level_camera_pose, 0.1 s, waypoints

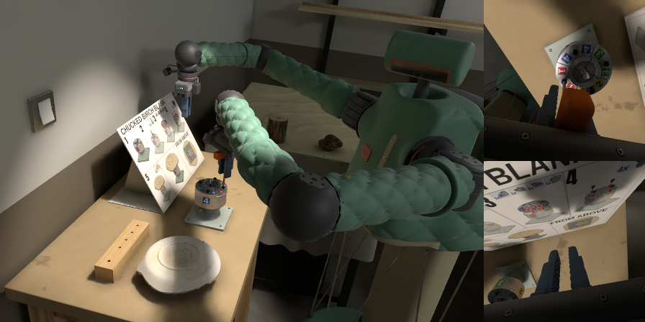R -151 498 1332, 0 100 0, 24 0 97, 14. L 4 566 1045, 0 100 0, -62 0 78, 19. Camera 739, 4 45 89, 100 -10 0
R462624583500600500524500597014 L501642511500600500438500578019

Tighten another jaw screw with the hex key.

L501641511500600500520500598000
